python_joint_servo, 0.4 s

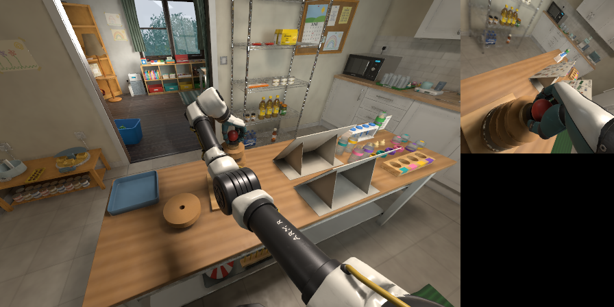R joints 70 -7 43 -39 -100 65, 664 -255 317, 0 0 -100, 35 -94 0, 32, tips 15 24 124, 21 70 125, 4 71 125, -12 65 122, -27 67 109. Torso joints 389. Base. Head -20 36. Camera 83 -33 706, 75 -28 -60, -34 -94 0
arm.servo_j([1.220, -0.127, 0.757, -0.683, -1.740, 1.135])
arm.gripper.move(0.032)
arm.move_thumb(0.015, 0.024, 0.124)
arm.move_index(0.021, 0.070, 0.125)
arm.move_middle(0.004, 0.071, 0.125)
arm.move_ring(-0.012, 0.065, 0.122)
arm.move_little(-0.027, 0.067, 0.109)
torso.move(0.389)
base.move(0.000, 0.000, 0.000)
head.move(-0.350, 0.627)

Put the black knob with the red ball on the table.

arm.servo_j([1.061, -0.068, 1.160, -0.401, -1.652, 0.496])
arm.gripper.move(0.017)
arm.move_thumb(0.017, 0.043, 0.119)
arm.move_index(0.021, 0.056, 0.122)
arm.move_middle(0.004, 0.065, 0.123)
arm.move_little(-0.027, 0.066, 0.109)
